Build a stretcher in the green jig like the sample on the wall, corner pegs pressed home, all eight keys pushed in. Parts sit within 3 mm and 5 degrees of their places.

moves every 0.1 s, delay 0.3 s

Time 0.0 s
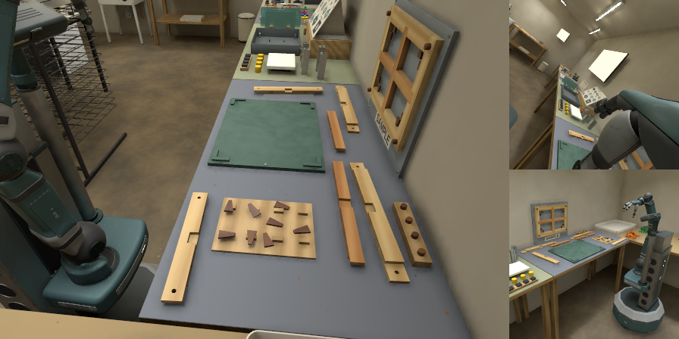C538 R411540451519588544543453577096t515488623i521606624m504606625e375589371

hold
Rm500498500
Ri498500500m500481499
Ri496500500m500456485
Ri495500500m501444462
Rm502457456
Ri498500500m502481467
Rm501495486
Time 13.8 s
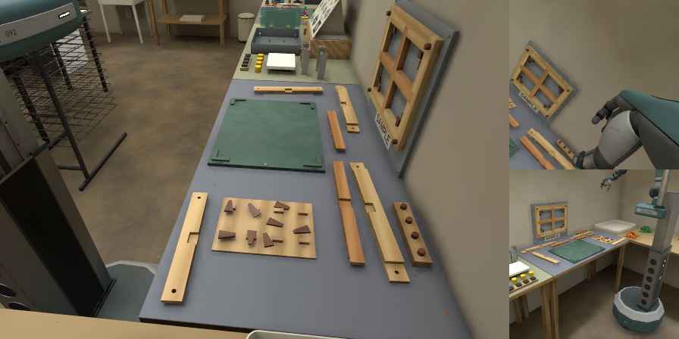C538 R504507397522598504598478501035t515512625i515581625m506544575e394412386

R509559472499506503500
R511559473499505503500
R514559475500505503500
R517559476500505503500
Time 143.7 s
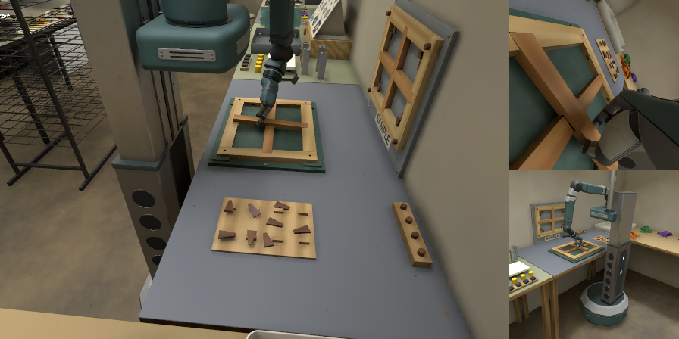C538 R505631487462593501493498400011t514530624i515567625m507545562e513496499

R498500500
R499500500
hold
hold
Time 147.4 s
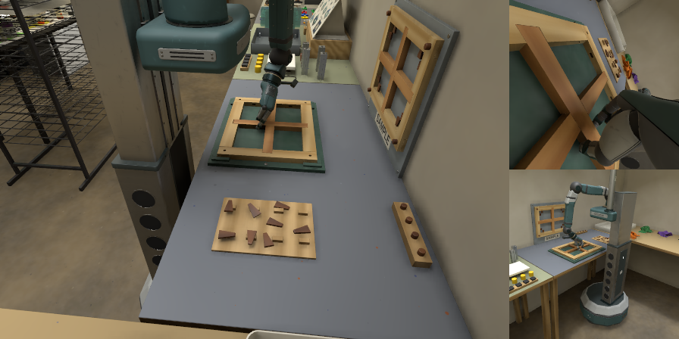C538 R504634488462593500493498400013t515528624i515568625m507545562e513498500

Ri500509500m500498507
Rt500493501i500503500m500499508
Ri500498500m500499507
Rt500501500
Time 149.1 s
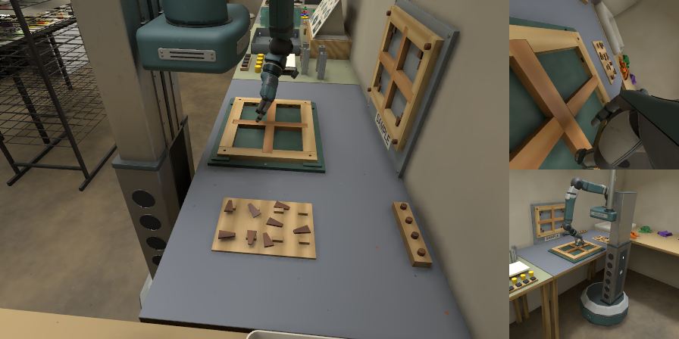C538 R504626488462593501493498400027t515517624i515576625m507544574e512491498

Rt500488502i503514502m499503522
Rt500478501i505520501m498525543
Rt501475498i506523498m500549544
Rt501482497i506516497m500558528
Ri504509498m502538509
Rt500496499m501521501
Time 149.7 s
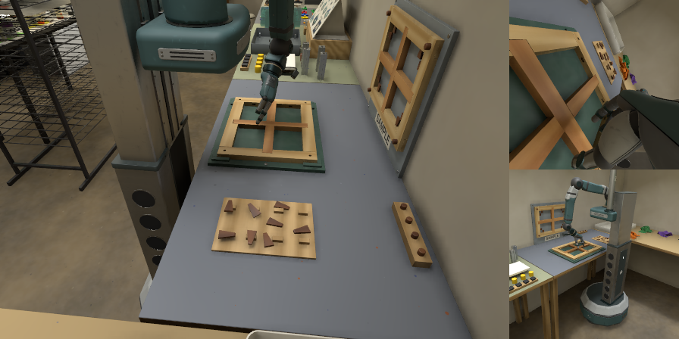C538 R504626488462593500493498400057t515501626i519593627m504554607e512491498

hold
hold
R504487494503500500500t500505501i500495501m500494500
R509476487508501501500t500511501i500488501m500488500
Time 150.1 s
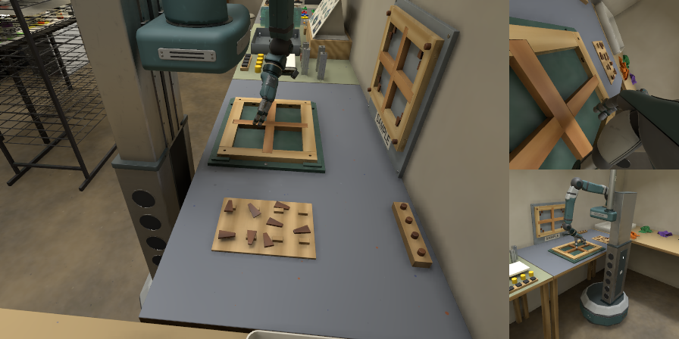C538 R504626488462593500493498400096t515488623i523606624m506604625e512491498

R519481473516503501500t500514501i500487501
R529493459522504500500t500513500i500489500m501489500
R535499449527505496500t500512500i500489500m501489500
R537501445527504491500t500512500i500490500m500488500
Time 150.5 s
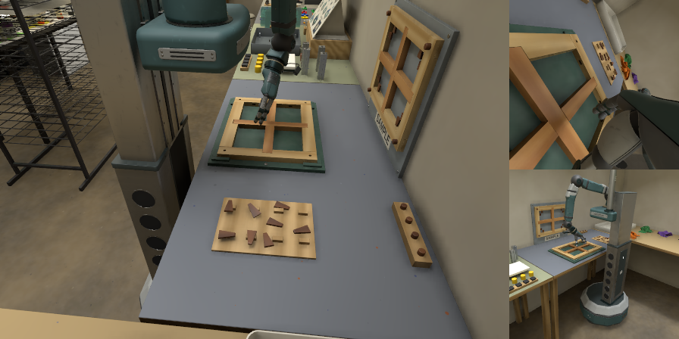C538 R507620484462592509492506401087t515496624i523597626m506598626e518480491

R536501444525503485500t500513500i500489500m500488500
R535500446520501481500t500512500i500489500m500488500
R535500448515499477500t500510500i500489500m500487500
R536501450509497475500t500509500i500487500m500487500
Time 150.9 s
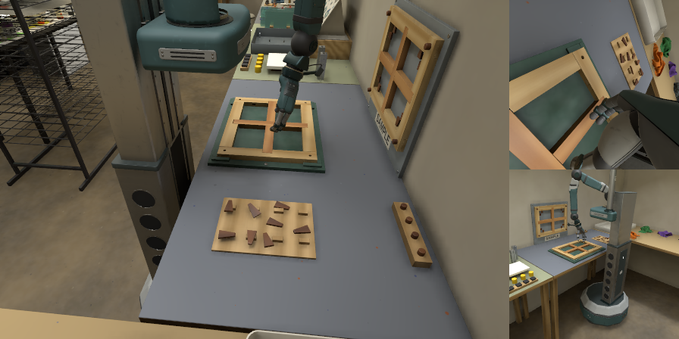C538 R522620463471584545489544411058t515511624i523583626m506584626e539473460

R537501450503494473500t500509500i500487500m500487500
R538500449498491473500t500510500i500493500m500494500
R538500447492488473500t500503500i500497500m500497500
R538500446487487474500t501511497i500492498m500493497
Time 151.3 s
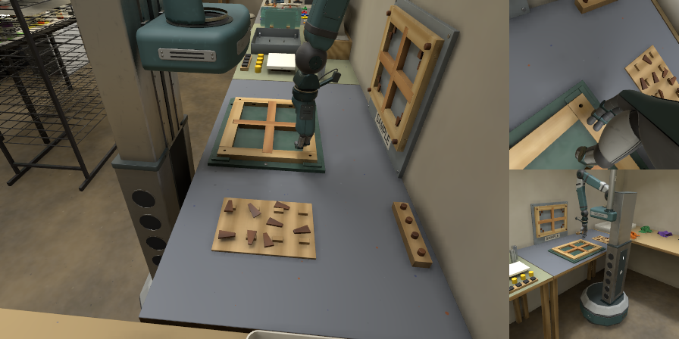C538 R538619440497580560509560421031t515523625i523569626m506569626e548474430

R538500447483486476500t500503500i500497500m500497500
R538500449479485478500t501514496i499492497m499493497
R536500451477485480500t499499501i500502500m500502501
R535500454475486482500
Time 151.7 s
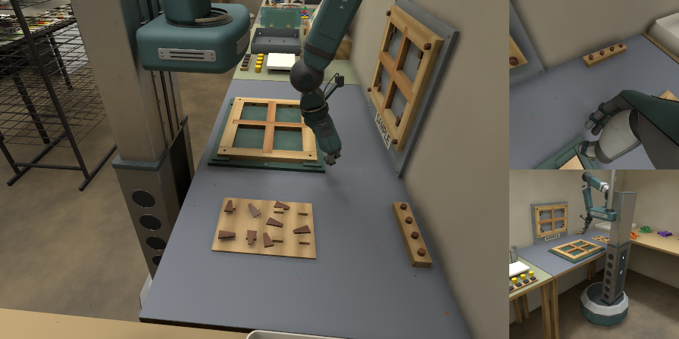C538 R554619418518584550543539419013t516532623i524560625m507561625e548480408

R534501456473487483500t499494502
R534501457471488485500
R533501459471489487500
R532502461470491489500
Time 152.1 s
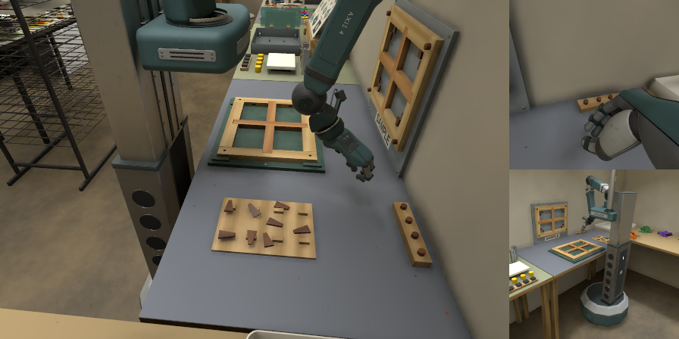C538 R569619397533591525565497424011t515534624i523560625m506561625e547489396

R530502463470492490500
R527504467472494491500
R520511477480496494500
R511518487489498497500
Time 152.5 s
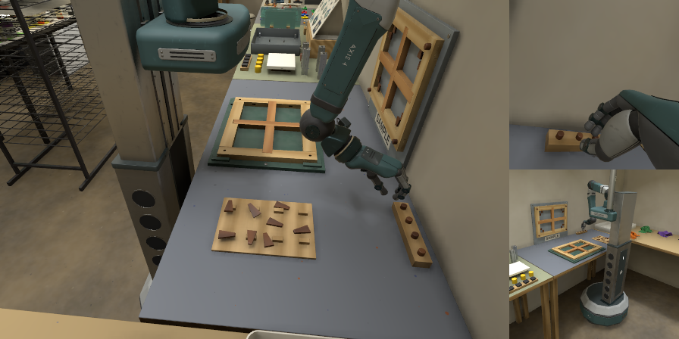C538 R583619378546588492572457446014t515533624i523561625m507562625e547500389

R505514495495499498500
hold
R500501500
hold
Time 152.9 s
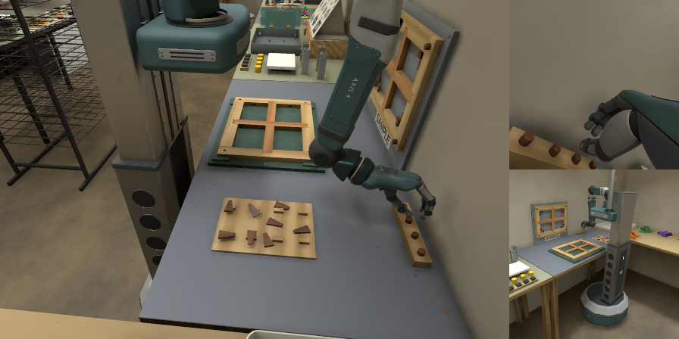C538 R590624369553580472571440463014t515533624i523561625m507562625e547511387

hold
hold
R504505500
R508510499
R510512499501499501500
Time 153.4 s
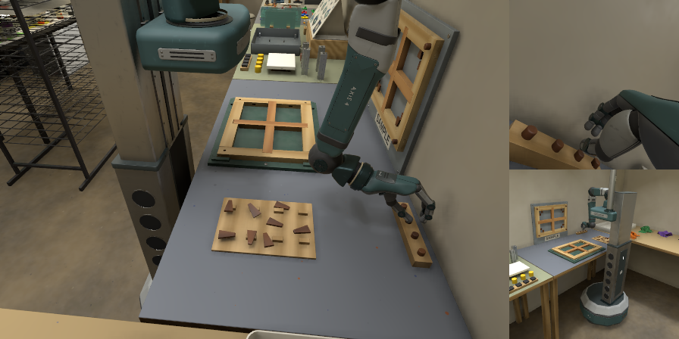C538 R590625368553580472571440463014t515533624i523561625m507562625e547512387

R509512500
R505510500
R502507500
R500506500
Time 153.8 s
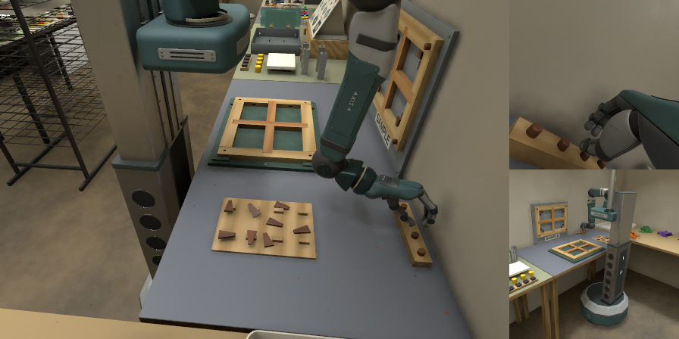C538 R593629368553580473571440463014t515533624i523561625m507562625e547516388

R499506500
R497505500t500497501
R494503500t500495501
R492502500500501500500t500493502
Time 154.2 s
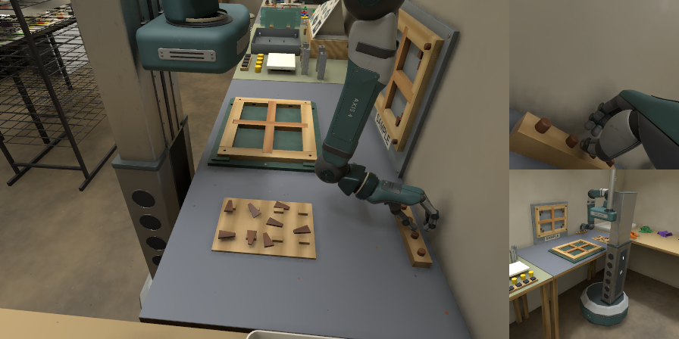C538 R594631368553580473571440463012t515535624i523561625m507562625e547518388

R491502500t499491502
R490502500t498489502
R490502500500501501500t498488503
R490502501t498487503
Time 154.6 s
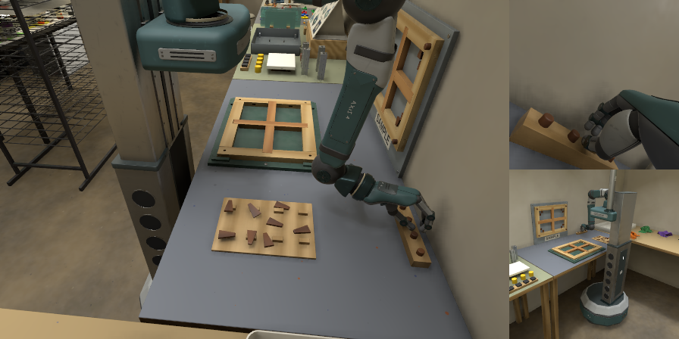C538 R592632368553580473571440463008t516538623i523561625m507562625e547519387

R491501501t497486503
R494495501t497485503
R497489500500500500500t497485503
R499485499t498488502
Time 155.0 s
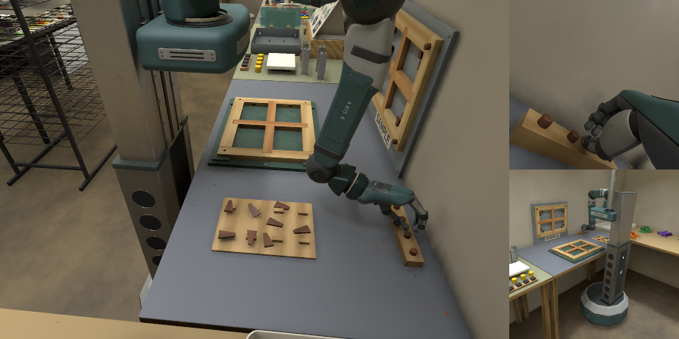C538 R588632369553580472571440462009t516537623i523561625m507562625e546519386

R500485500t499497500
R500490500t501506499
Rt501509498
hold
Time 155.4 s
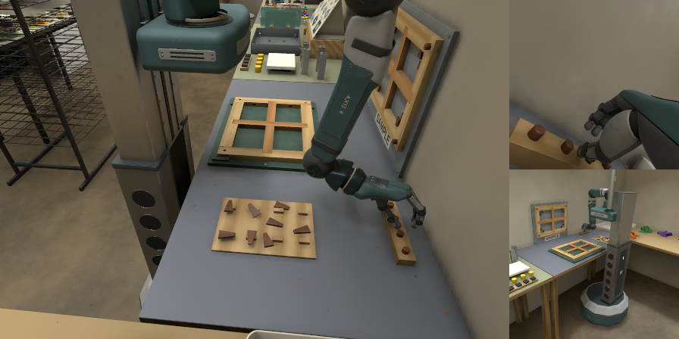C538 R587627369553580472571440462023t514523626i523561625m507562625e546513386

hold
R500490496502501503500t501495500i500507501m500506500
R500481492504502508500
R498484485508503515500
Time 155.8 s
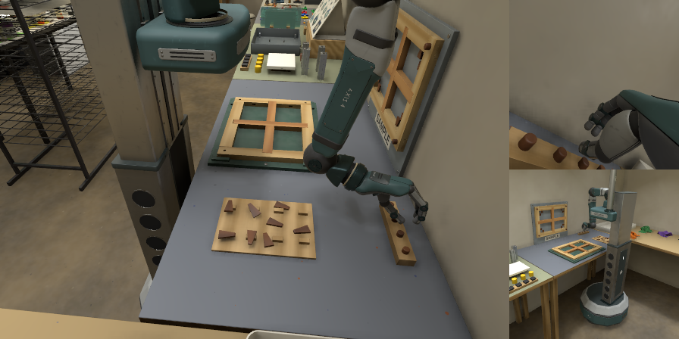C538 R587626369553580472571440462016t515531624i523561625m507562625e546512386

R497493479511504521500t500498500i500502500
R497497476513505523500
R497499475514505524500
R497505477513504522500
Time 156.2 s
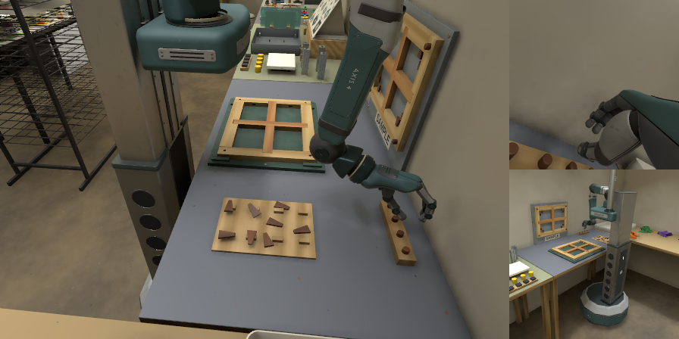C538 R586621366542587476576451456026t515526624i523567626m507567625e545500385

R496513480511504519500
R497519487507503512500
R498521494503501505500
R499514498501500502500
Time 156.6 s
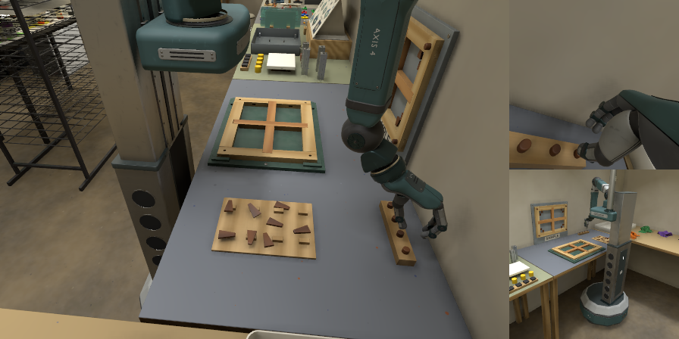C538 R583622356511599493582487445027t515526624i524568626m507568625e539486381

hold
hold
hold
R498504502
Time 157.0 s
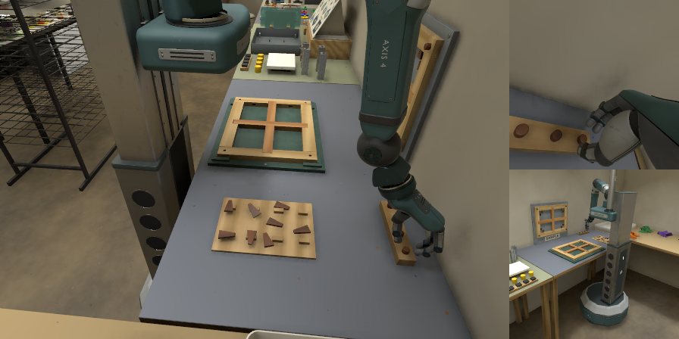C538 R582629353499600501582501442027t515526624i524568626m507568625e539491379

R497509503
R497511502
R499511501
hold
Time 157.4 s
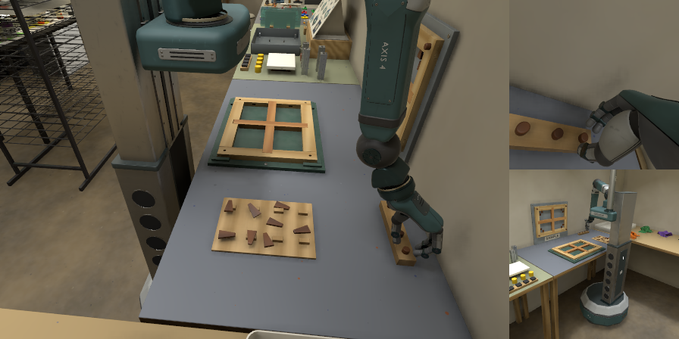C538 R581631354499600501582501442027t515526624i524568626m507568625e539492379

R499504501
hold
Ri501501500
R499503500m500501500
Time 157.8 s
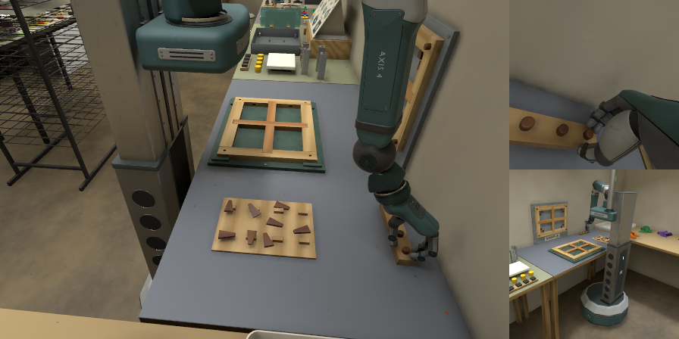C538 R581633354500600500582500442026t515526624i523567625m506567625e540494379

R500501500i501502500
R502499499m500502501
hold
Rm500501501
Ri500500501
Ri500499500
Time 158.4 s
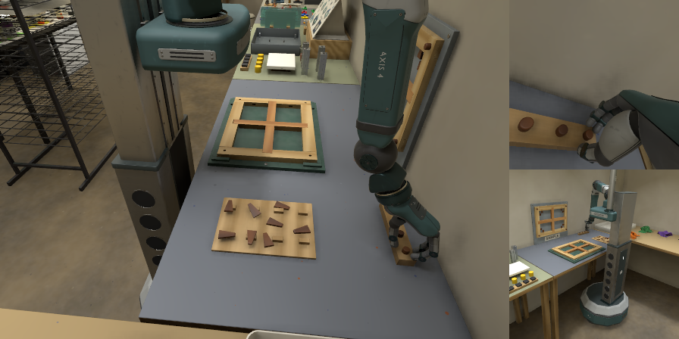C538 R582633354500600500582500442027t515526624i524568625m507568625e540494379

Rt500506500i500495500m500494500
Rt500510500i500494500
Rt500505500m500494500
Rt500504500i499495500m500494500
Rt500499500i499498500m500499500
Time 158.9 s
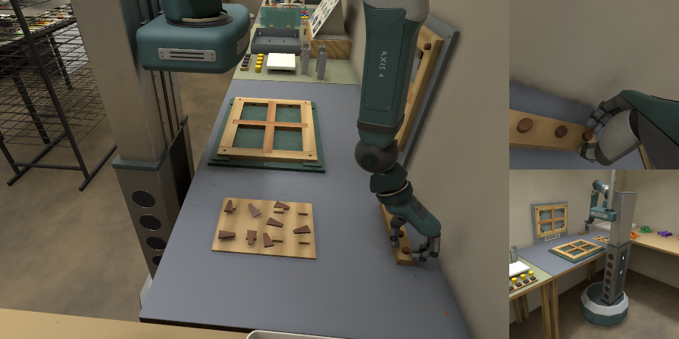C538 R582633353500600500582501442023t515528624i524566625m507566626e540494379

Rt501512496i499494498m500495497
Rt503527488i498487495m499488493
Rt505541478i497479491m498480489
Rt506541475i496477489m498479489
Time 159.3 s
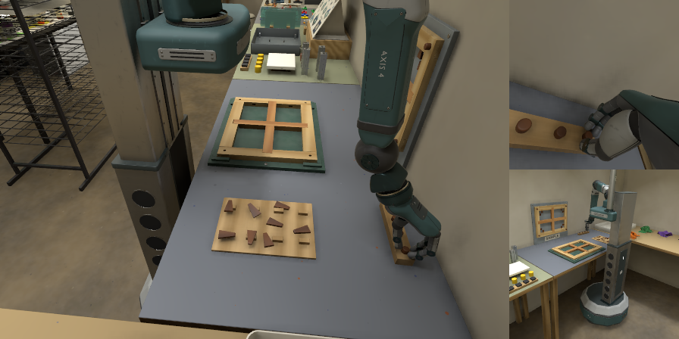C538 R582633354499600500582501443011t516534624i523560625m507560625e540494379

Rt505539476
R500498500t505536478i494479490m495480488
R500493500t504530484i495483493m497483491
R500487500t504524488i498485494m498486493
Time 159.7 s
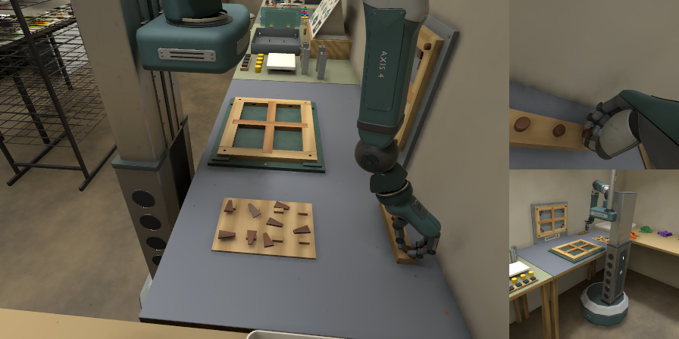C538 R582633354499600501582501442003t516540622i525559625m508559625e540494379

R499484500t501520491i503483494m499496498
R500482500t500510495i501483494m500503502
R500477500t500502499i499488496m501506503
R499472503t500496502i497492498m501508504
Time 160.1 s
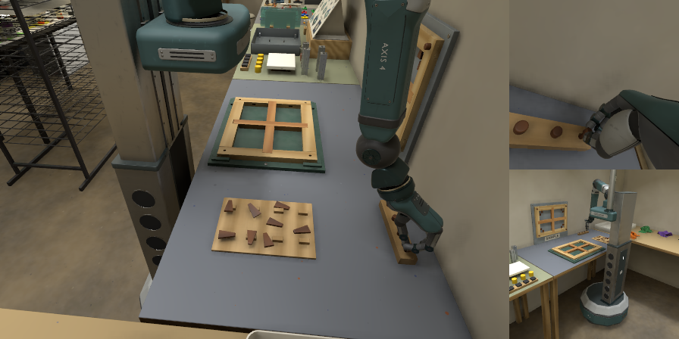C538 R582628353500600500582501442000t516544621i524564626m505547619e539490379

R490476519500498500500t501496502i497492498
R481483538500495500500t502501500i498491497m500504502
R476491550500493500500t503507498m500499500
R473497556500491500500t503511496
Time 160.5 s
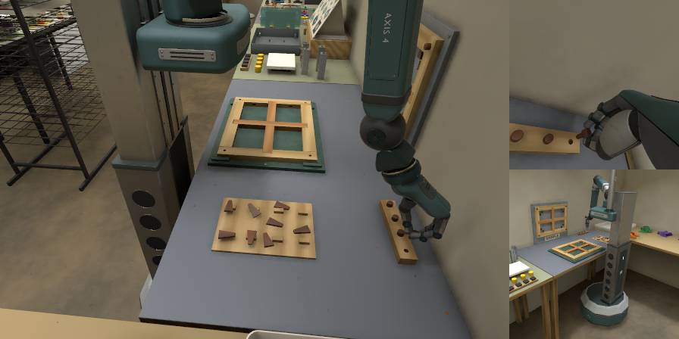C538 R580618357500600501582501443005t514537623i524561625m506554623e537480382

R472501558500490500500t501514495i499495499m500495499
R471501559501489500500t501514494i499495499m500495498
R472501560501488501500t499495502i500504502m500503502
R472501560501487501500t499490504i501503502m500506503
